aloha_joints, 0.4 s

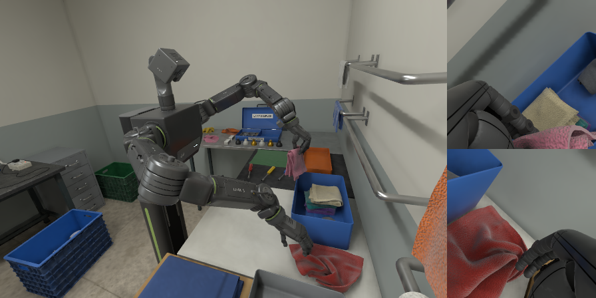R joints 94 42 -123 97 41 -44 85, 596 -199 903, 5 0 -100, 100 0 5, 45, tips 12 11 105, 18 68 105, 3 68 106, -10 68 102, -23 70 91. L joints 119 36 -123 98 84 -55 63, 582 152 1073, -11 0 -99, -99 3 11, 5, tips 8 -23 105, 21 -39 105, 4 -42 106, -11 -40 103, -23 -40 91. Torso joints 761. Base. Camera 618 -715 1447, -38 84 -38, 92 38 -9
[2.085, 0.635, -2.153, 1.717, 1.461, -0.965, 1.092, 0.06, 0.008, -0.023, 0.105, 0.021, -0.039, 0.105, 0.004, -0.042, 0.106, -0.011, -0.040, 0.103, -0.023, -0.040, 0.091, 1.647, 0.734, -2.152, 1.690, 0.724, -0.771, 1.486, 0.55, 0.012, 0.011, 0.105, 0.018, 0.068, 0.105, 0.003, 0.068, 0.106, -0.010, 0.068, 0.102, -0.023, 0.070, 0.091, 0.761, 0.000, 0.000, 0.000]

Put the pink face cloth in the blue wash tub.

[1.957, 0.516, -2.110, 1.374, 1.637, -1.002, 0.859, 0.00, 0.015, -0.048, 0.097, 0.017, -0.030, 0.100, 0.004, -0.035, 0.103, -0.011, -0.039, 0.102, -0.023, -0.041, 0.091, 1.646, 0.734, -2.152, 1.690, 0.722, -0.770, 1.487, 0.56, 0.012, 0.010, 0.104, 0.018, 0.068, 0.105, 0.004, 0.068, 0.106, -0.010, 0.067, 0.102, -0.023, 0.069, 0.092, 0.761, 0.000, 0.000, 0.000]
